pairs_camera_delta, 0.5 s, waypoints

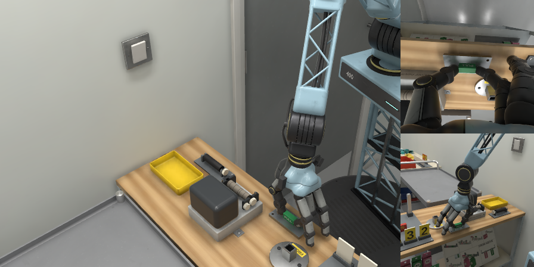R 244 219 1237, -3 85 53, 62 43 -65, 35, tips 0 -31 176, 30 95 176, 0 28 177, -30 95 176. Camera 975, -7 -79 -61

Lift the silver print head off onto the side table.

position x=+0 y=-1 z=+0 rotation rx=-0.3 ry=+0.0 rz=+0.5 grip=+12 thumb thumb_x=+0 thumb_y=-8 thumb_z=+0 index index_x=+0 index_y=-6 index_z=+3 middle middle_x=+0 middle_y=+6 middle_z=+1 ring ring_x=+0 ring_y=-6 ring_z=+3
